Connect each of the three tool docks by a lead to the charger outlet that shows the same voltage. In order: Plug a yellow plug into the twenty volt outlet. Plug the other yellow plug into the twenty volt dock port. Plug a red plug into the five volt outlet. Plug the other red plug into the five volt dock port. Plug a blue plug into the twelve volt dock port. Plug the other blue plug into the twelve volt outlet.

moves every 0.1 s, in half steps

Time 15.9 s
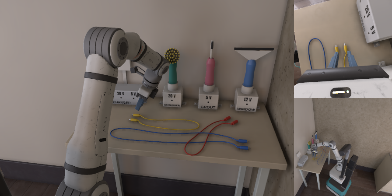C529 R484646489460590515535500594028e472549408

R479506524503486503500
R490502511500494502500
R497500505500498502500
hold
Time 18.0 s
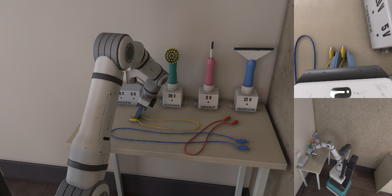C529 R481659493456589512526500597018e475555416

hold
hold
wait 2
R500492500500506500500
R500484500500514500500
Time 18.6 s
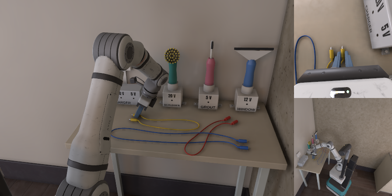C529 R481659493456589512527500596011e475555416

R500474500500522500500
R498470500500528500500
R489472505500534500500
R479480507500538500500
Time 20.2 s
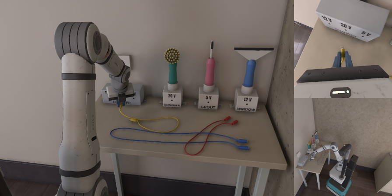C529 R461648501490589544598500522011e456543400

R477496516500540500500
R483502523500540500500
R491510529500538500500
R500514533502534500500
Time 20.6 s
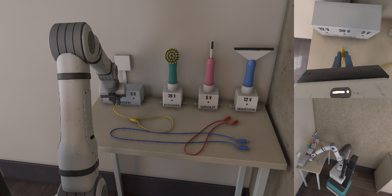C529 R457648506503589545600500494011e452544402

R505514528502528500500
R505510519500518500500
R504506507500510500500
hold
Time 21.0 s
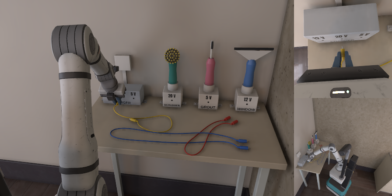C529 R458651510510589545598500480011e451546407

hold
R500498500
R500500502
R500498510
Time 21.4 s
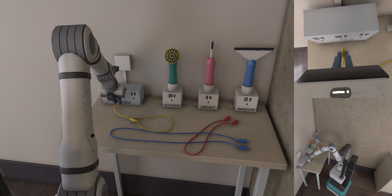C529 R458651510510589545598500479011e451546407

R503498520
R504498524
R506498523502500501500
R505498519
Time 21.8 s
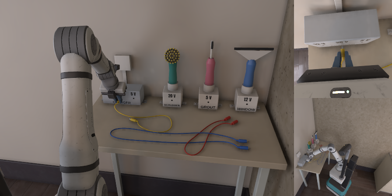C529 R459650515509589545598500479011e451548410

R504498517
R502500518
R505500521
R504498526
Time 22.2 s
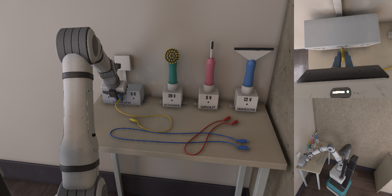C529 R460650518509589545598500479011e452549413

R505498528
R504498524
hold
hold
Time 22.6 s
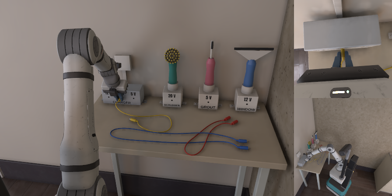C529 R460650518509590543598500479011e452550414

R504498516
R502498510
R501498504
R500498498
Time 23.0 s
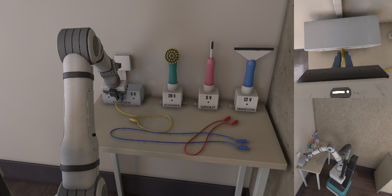C529 R460651518509589544598501479011e452549413

R499498496
hold
hold
R500496498500500498516
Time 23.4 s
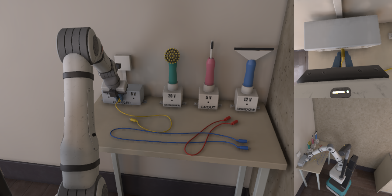C529 R460651518509588546598501479011e452549413

R500496500
hold
R500500500
hold
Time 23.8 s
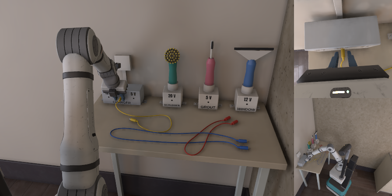C529 R460650518510588546598500479027e451549413

R500500500
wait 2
R499492494500496500500
R497482486500488500500
R498470474500478500500
R498466467500470500500
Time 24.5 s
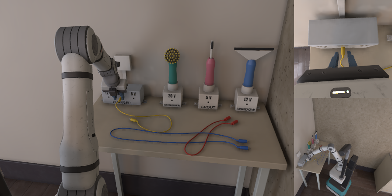C529 R459647516506589546599500488027e452547409

R504474466500466500500
R512490466500462500500
R519502467498460500500
R521504468498460500500
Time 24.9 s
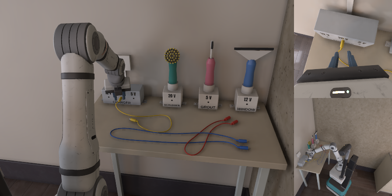C529 R462644508494589546599499514027e455544402

R519504469500460500500
R519504469500460500500
R519504469500460500500
R519504469500460500500
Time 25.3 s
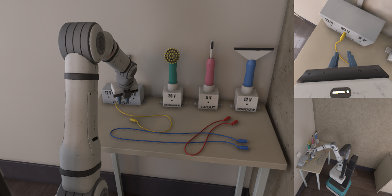C529 R466645502481589542591499542027e459543400

R521504468500460500500
R521504468500460500500
R524510463500460498500
R526514456500460498500
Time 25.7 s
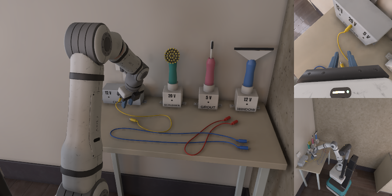C529 R471646495470589535575499566027e463544400

R529518452498464500500
R531522451498468500500
R527520458500474500500
R518512471500482500500
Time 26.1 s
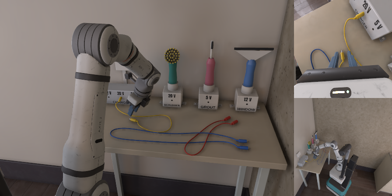C529 R477650485463589527557499582027e467544400

R509506485
hold
hold
hold
R500508500500498500500
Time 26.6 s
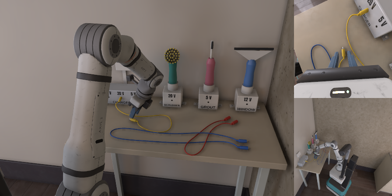C529 R478651483462589525554499584027e468545400

R500520500500496500500
R500528500
R500530500
R500526500
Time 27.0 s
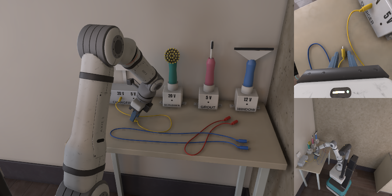C529 R478657483462589524553499585027e469546403

R500520500
hold
hold
R500500500
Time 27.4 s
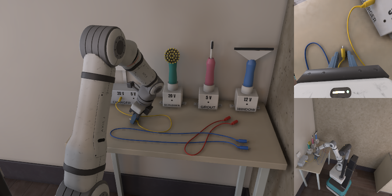C529 R478659483462589524553499585027e470547405

R500500500500498500472
hold
hold
hold
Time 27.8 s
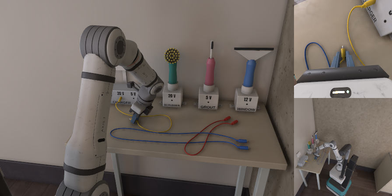C529 R478659483462589524552499586013e470547405

hold
hold
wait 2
R500492500500506500500
R500484500500512500500
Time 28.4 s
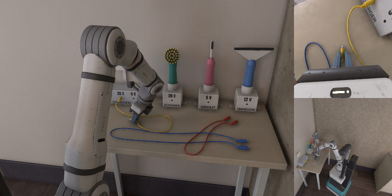C529 R478659483462589525553499585011e470547404

R502474500500520500500
R509470502500526500500
R524472504500530500500
R539480507500534500500
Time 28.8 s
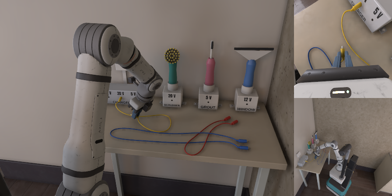C529 R480653484467589531567499574011e468544399

R550486510500536500500
R554490511500536500500
R556490511500536500500
R556492511500536498500
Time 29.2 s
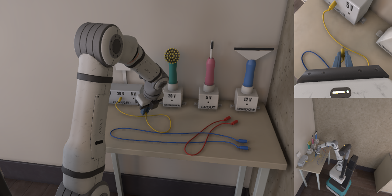C529 R492651486476589539584500554011e470544397

R556492509500536498500
R556492511502536500500
R556490511502536500500
R556492511500536500500
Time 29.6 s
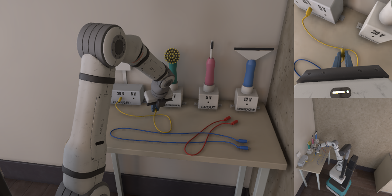C529 R504649488487589544596499529011e471544397

R554492511500536500500
R554492511500536500500
R551494514500536498500
R546500520500536498500
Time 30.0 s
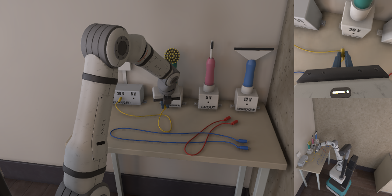C529 R515647491499589546600500503011e473545398

R534508529500534500500
R523514534500530500500
R512514530502522500500
R505510521502514500500
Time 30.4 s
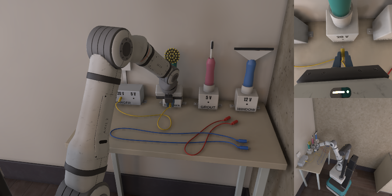C529 R520649496508589545599500483011e475548403

R502504510
R500502502500502500500
hold
hold
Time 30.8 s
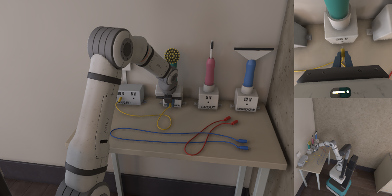C529 R521650498510588546598500479011e475548404

R502500510
R506500517
R507500521498500500500
R505498519
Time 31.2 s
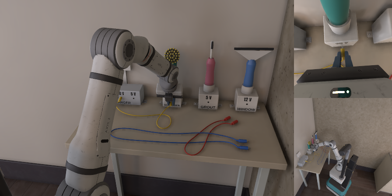C529 R522650502510589545598500479011e476550407

R505498519
R505500519
R506498525
R505498528
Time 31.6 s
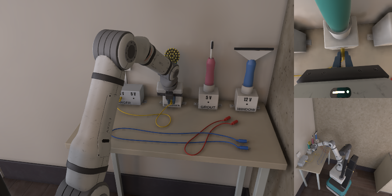C529 R522651505509590543598500479011e477551409

R506498523
hold
hold
R504498516
R502498508
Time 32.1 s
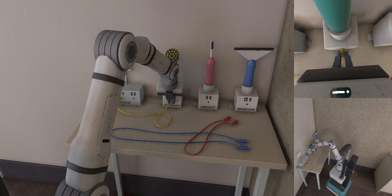C529 R522651505509590543598500479011e477552410

R500498502
R500498498
R499498496
hold
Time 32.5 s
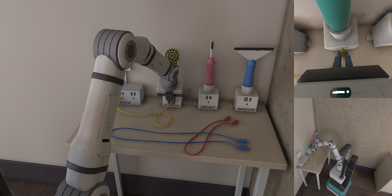C529 R522651505510589545598500479011e477551409

hold
R500498498500502500517
R500498500
hold
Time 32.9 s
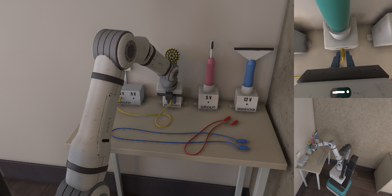C529 R523650505510589545598500478023e477551409

hold
hold
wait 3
R498488492500504500500
R500476482500510500500
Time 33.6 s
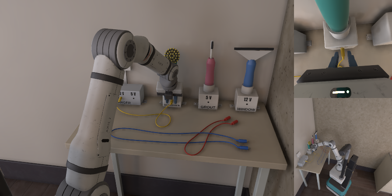C529 R522649504511589545597500476028e476550408

R513466468500520500500
R533468459500528500500
R564482458500532500500
R589496460500534500500
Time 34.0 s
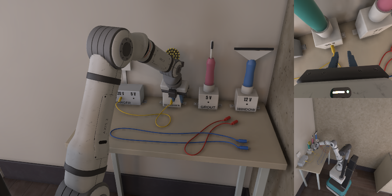C529 R532644495520589542590500457028e475547402

R602504463500534500500
R604506462500534500500
R602506463500534498500
R602506463500534498500
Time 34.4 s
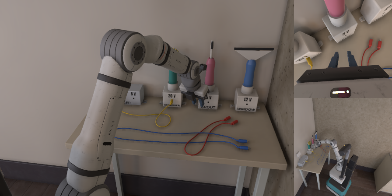C529 R554645488530589536577500436028e483550403

R602508463500534500500
R600512463500532500500
R593518467500528498500
R579520470500522498500
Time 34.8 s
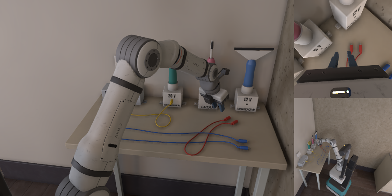C529 R574648480537589529561500421028e492555404

R560520477500516500500
R540514486500510500500
R519508493
R505500497500502498500
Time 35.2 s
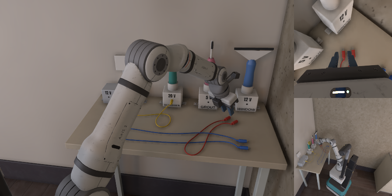C529 R582651478538589526556501417028e498559405

hold
R498500500
R498502500
R498510499
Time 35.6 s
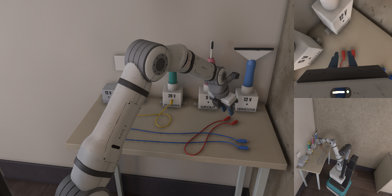C529 R582651477539589526555500417028e497559405

R495518497500502500500
R497526497
R498530499
R500528498
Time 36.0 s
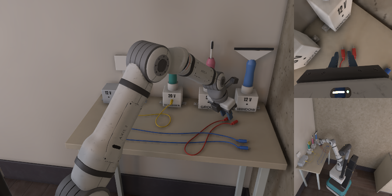C529 R581657477539589525555500416028e498560406

R500520498
hold
R500502500
hold
R500500500500500500472
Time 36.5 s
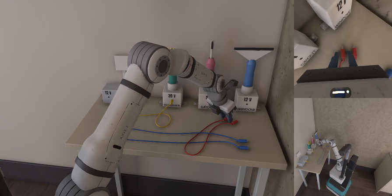C529 R581659477539589525555500416028e499561407

hold
hold
hold
hold
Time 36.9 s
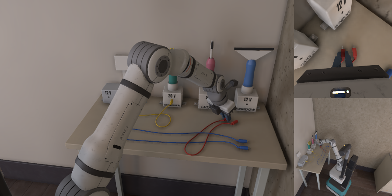C529 R581659477539589525555500416011e499561407

hold
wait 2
R498486500500496500500
R494472501500488500500
R473460507500482500500
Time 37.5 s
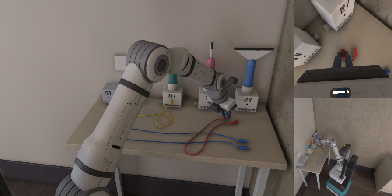C529 R580655477537589528559500419011e498560406

R445456511500478500500
R416458519500478500500
R400464520500482500500
R391474525500484500500
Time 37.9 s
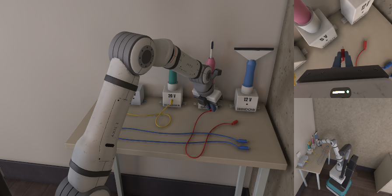C529 R565648480534588532569500428011e488552402

R389480525500482502500
R391484525500482502500
R391486525500484502500
R389490527500484500500
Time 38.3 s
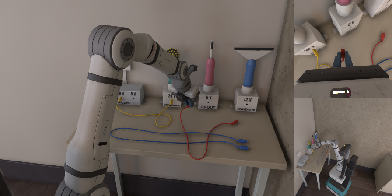C529 R538644486529588537578500438011e477546399

R389492527498482500500
R389494525498482500500
R389494525500482502500
R389496525500482502500
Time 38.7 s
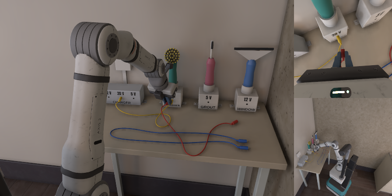C529 R514642492524589540586500449011e467543397

R389498527500484502500
R389504527500484500500
R389506527500482500500
R391512527500482502500
